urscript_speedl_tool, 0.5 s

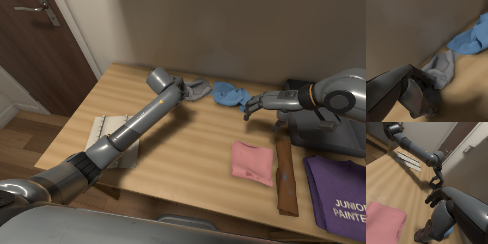R 251 439 310, -3 100 3, -84 -4 54, 72, tips 17 3 124, 28 91 125, 6 92 125, -17 91 121. L -25 554 533, 3 100 9, -27 9 -96, 50, tips 17 -13 124, 27 -80 125, 6 -80 124, -16 -80 121. Base. Head 8 55. Camera 580, 0 82 57, 100 0 0

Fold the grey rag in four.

speedl(in_tool([0.000, 0.000, 0.000, 0.00, 0.00, 0.00]), a=5) # right
rq_move(63) # right
set_thumb([0.000, 0.000, 0.000]) # right
set_index([0.000, 0.000, 0.000]) # right
set_middle([0.000, 0.000, 0.000]) # right
set_ring([0.000, 0.000, 0.000]) # right
speedl(in_tool([0.001, 0.000, 0.007, 0.00, 0.00, 0.00]), a=5) # left
rq_move(123) # left
set_thumb([0.000, 0.000, 0.000]) # left
set_index([0.000, 0.000, 0.000]) # left
set_middle([0.000, 0.000, 0.000]) # left
set_ring([0.000, 0.000, 0.000]) # left
set_base([0.000, 0.000, 0.000])
set_head([0.00, 0.00])
